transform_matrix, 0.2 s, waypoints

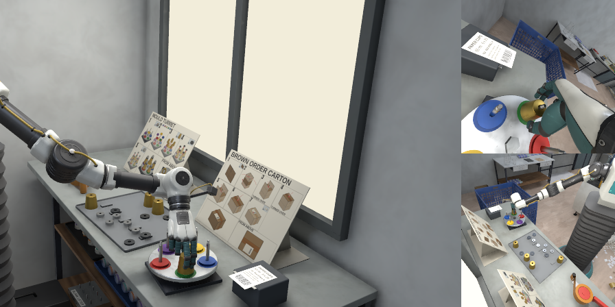R 235 -758 98, -1 1 -100, -70 -71 0, 52, tips 15 13 124, 24 80 126, 6 80 126, -10 40 63, -21 39 59. Base. Camera -797 -1441 827, 83 46 -31, 50 -86 7
matrix: 0.714 -0.700 -0.006 0.235 -0.700 -0.714 0.006 -0.758 -0.009 0.000 -1.000 0.098; gripper: 0.052; thumb: 0.015 0.013 0.124; index: 0.024 0.080 0.126; middle: 0.006 0.080 0.126; ring: -0.010 0.040 0.063; little: -0.021 0.039 0.059
base: 0.000 0.000 0.000

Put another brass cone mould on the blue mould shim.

matrix: 0.732 -0.681 -0.007 0.239 -0.681 -0.732 0.007 -0.755 -0.010 0.000 -1.000 0.129; gripper: 0.051; middle: 0.006 0.081 0.126; ring: -0.010 0.040 0.065
